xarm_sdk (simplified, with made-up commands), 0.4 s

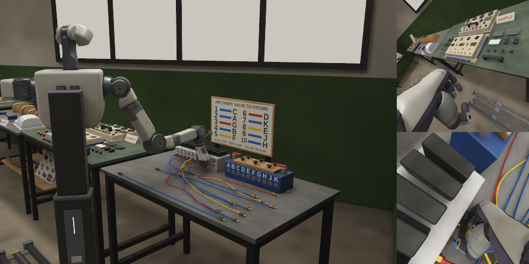R 302 -665 30, 45 24 -86, -69 -52 -50, 2, tips 18 35 106, 19 58 107, 6 45 62, -10 43 56, -22 42 51. L 501 253 317, 0 0 -100, -100 0 0, 15, tips 17 -25 106, 17 -68 107, 6 -44 74, -10 -40 66, -21 -39 60. Base. Camera -1789 -329 728, 96 -15 -22, -15 -99 0
right.set_servo_cartesian([301.8, -664.9, 29.9, -149.9, -3.9, -55.4])
right.set_gripper_position(14)
right.move_thumb(18.4, 34.8, 105.9)
right.move_index(18.6, 57.5, 106.7)
right.move_middle(6.2, 45.2, 62.3)
right.move_ring(-10.4, 43.3, 55.9)
right.move_little(-22.1, 42.3, 50.7)
left.set_servo_cartesian([501.5, 253.4, 317.1, 180.0, 0.0, -90.0])
left.set_gripper_position(137)
left.move_thumb(17.0, -25.4, 106.3)
left.move_index(17.2, -68.3, 107.4)
left.move_middle(6.5, -43.5, 74.5)
left.move_ring(-10.0, -39.8, 66.2)
left.move_little(-20.9, -38.7, 59.5)
base.move(0.0, 0.0, 0.0)

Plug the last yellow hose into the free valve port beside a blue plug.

right.set_servo_cartesian([308.3, -672.4, 30.4, -150.1, -3.2, -55.9])
right.set_gripper_position(0)
right.move_thumb(22.0, 59.9, 87.8)
right.move_index(23.5, 34.8, 89.8)
right.move_middle(6.2, 44.6, 62.6)
right.move_ring(-10.8, 42.8, 55.7)
right.move_little(-21.5, 41.5, 51.2)
left.set_servo_cartesian([501.7, 253.5, 316.9, 180.0, -0.1, -90.0])
left.set_gripper_position(143)
left.move_thumb(16.4, -24.6, 106.3)
left.move_index(17.0, -68.7, 107.0)
left.move_middle(6.5, -43.5, 74.6)
left.move_ring(-10.0, -39.7, 66.2)
left.move_little(-20.6, -38.8, 59.6)
